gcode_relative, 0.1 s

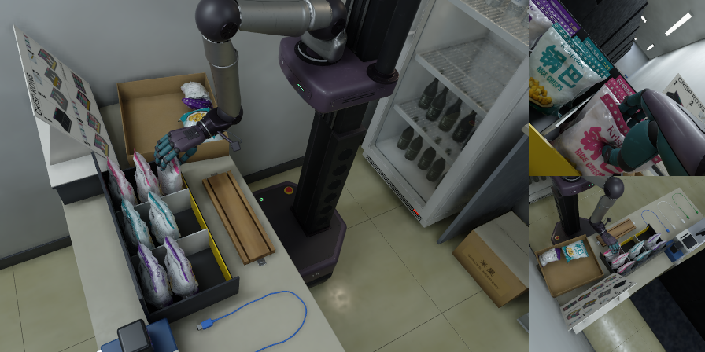R 540 48 971, 56 -3 -83, 80 27 53, 43, tips 15 16 123, 21 74 125, 4 74 125, -12 75 122, -28 77 109. Base. Camera 683 838 1896, -32 -55 -77, -90 42 8

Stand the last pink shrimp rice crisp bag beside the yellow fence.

G91 G1 X-3.1 Y0.3 Z11.8 A0.0 B0.0 C0.0 S46.1
M100 (ring) -0.2 1.3 0.1
M100 (little) 0.0 1.0 0.0
